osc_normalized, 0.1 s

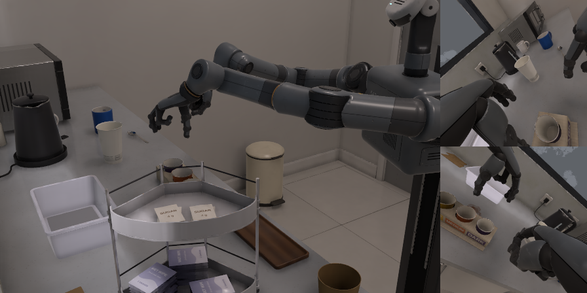R 610 -312 162, 1 0 -100, 99 17 2, 0, tips 36 77 94, 30 110 120, 6 40 64, -13 38 59. L 719 -158 183, 9 -5 -99, -86 50 -11, 80, tips 17 2 124, 28 -94 124, 6 -95 125, -13 -41 67. Base. Camera 797 1165 688, -15 -91 -39, -98 18 -2

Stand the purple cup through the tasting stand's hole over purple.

done
